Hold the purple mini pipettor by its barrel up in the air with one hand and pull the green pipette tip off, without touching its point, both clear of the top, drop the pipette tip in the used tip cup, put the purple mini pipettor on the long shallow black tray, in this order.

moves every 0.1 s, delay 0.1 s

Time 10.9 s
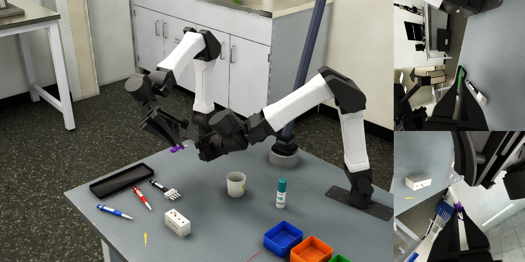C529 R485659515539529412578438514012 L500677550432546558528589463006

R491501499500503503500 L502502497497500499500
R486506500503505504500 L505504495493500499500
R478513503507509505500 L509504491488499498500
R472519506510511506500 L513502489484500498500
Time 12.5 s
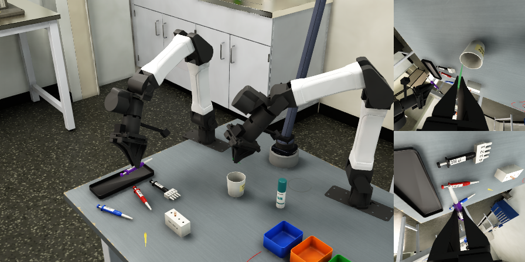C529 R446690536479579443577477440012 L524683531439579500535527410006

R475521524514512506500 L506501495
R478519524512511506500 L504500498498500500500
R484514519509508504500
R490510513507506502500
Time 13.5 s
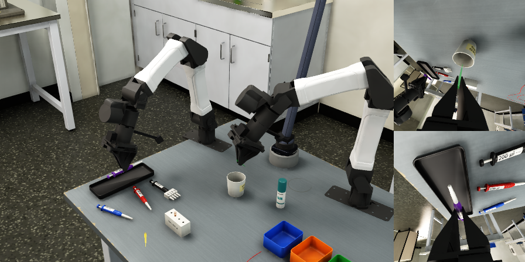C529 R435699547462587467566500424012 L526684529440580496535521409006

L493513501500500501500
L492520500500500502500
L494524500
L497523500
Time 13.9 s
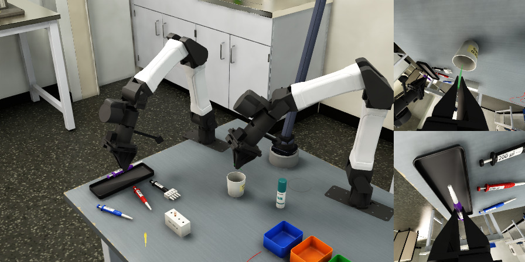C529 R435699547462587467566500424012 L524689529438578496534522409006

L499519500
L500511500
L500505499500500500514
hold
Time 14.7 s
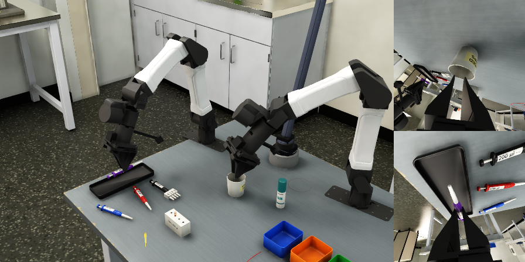C529 R435699547462587467566500424012 L523694529438578496534522409020

hold
hold
hold
hold
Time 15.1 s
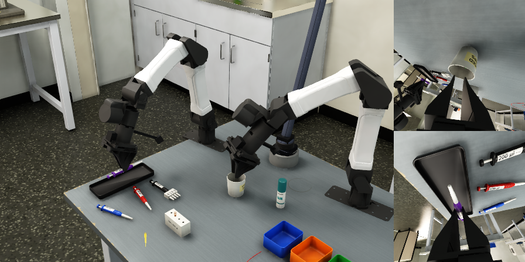C529 R435699547462587467566500424012 L523694529438578496534522409020

hold
hold
hold
hold
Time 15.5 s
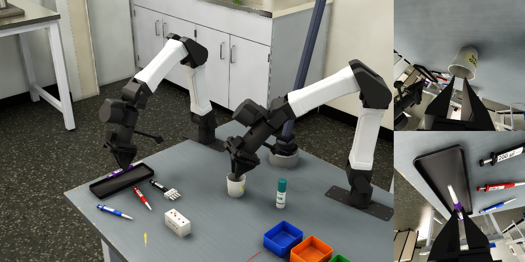C529 R435699547462587467566500424012 L523694529438578496534522409020

hold
hold
hold
hold
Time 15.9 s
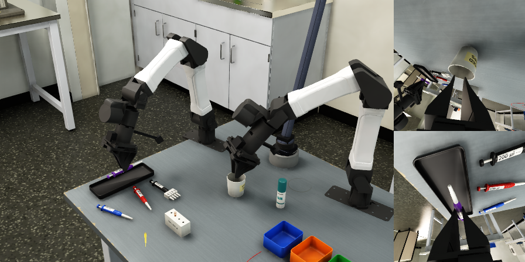C529 R435699547462587467566500424012 L523694529438578496534522409020

hold
hold
hold
hold
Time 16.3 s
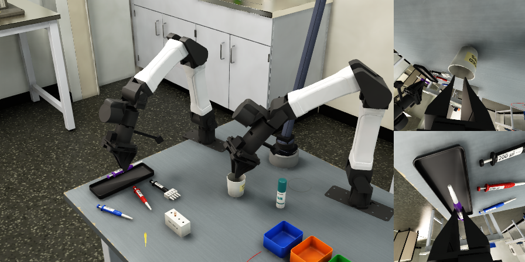C529 R435699547462587467565500424012 L523694529438578496534522409020

hold
R497510501 L500496500
R495519502501499500500 L499488500
R495524502501498499500 L498475499
R496523502 L497464500
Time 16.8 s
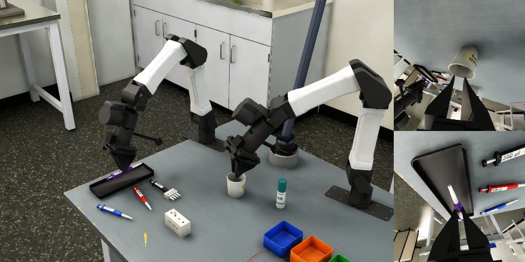C529 R434702547462587467566500425012 L523693529438579496534522409020

R497520501 L499459500
R498517501500499500500 L501462500
R499511500 L502471498
L502480500
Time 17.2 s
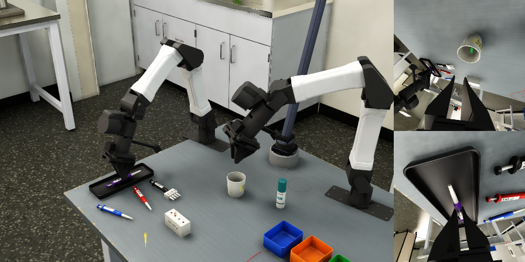C529 R433709547463586466567500426012 L523679529438579496534522409020

R503509504 L502489501
hold
L500496499
hold
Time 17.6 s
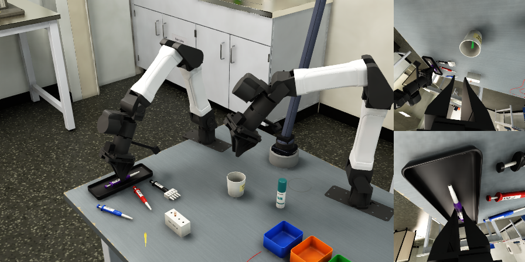C529 R432709547462586465567500426012 L523675530439579496534522409020

hold
R504505505
R503501505502500498514
R504501505
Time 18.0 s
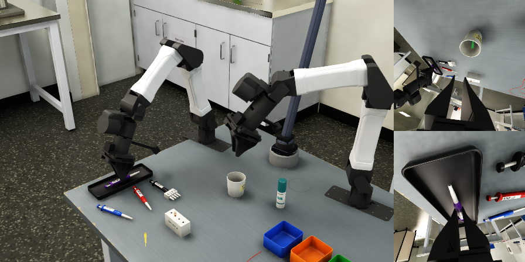C529 R432709547462586465567500426016 L523675529439579496534522409020

hold
hold
R499498501
R499493500
R499485500
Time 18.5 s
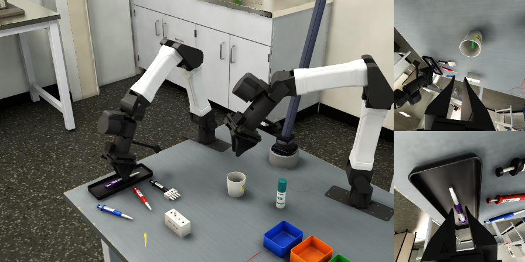C529 R433709548464587467567500426026 L523675529439579496534522409020

R498472500
R498463499
R498460500
R499464501
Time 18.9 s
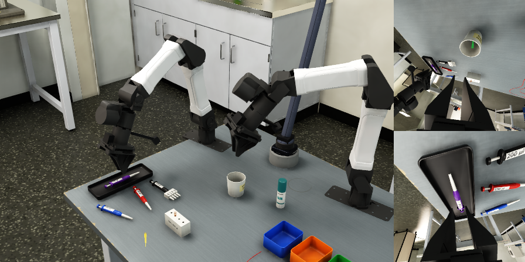C529 R433699548464587467567500426026 L523675529439579496534522409020

R500472501
R500481501
R500489501
hold
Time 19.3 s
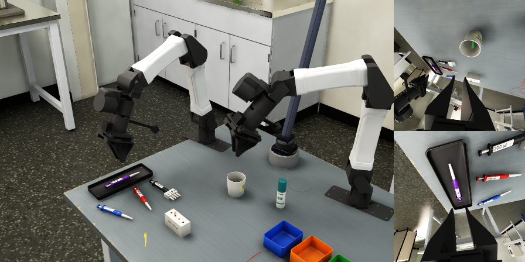C529 R433690548464587467567500426026 L523675529439579496534522409020

hold
hold
hold
hold
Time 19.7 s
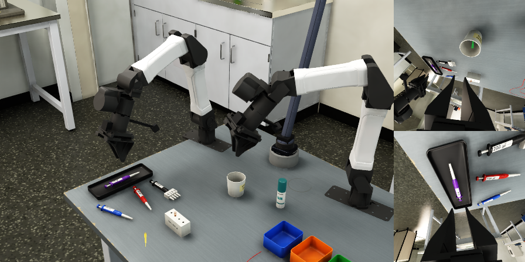C529 R433689548464587467567500426026 L523675529439579496534522409020

hold
hold
hold
hold
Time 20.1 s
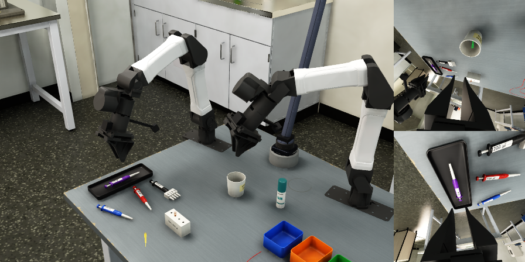C529 R433689548464587467567500426026 L523675529439579496534522409020

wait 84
R499497500
hold
hold
hold
hold
hold
hold
hold
hold
hold
hold
hold
hold
hold
hold
hold
hold
hold
hold
hold
hold
hold
hold
hold
hold
hold
hold
hold
hold
hold
hold
hold
hold
hold
hold
hold
hold
hold
hold
hold
hold
hold
hold
hold
hold
hold
hold
hold
hold
hold
hold
hold
hold
hold
hold
hold
hold
hold
hold
hold
done
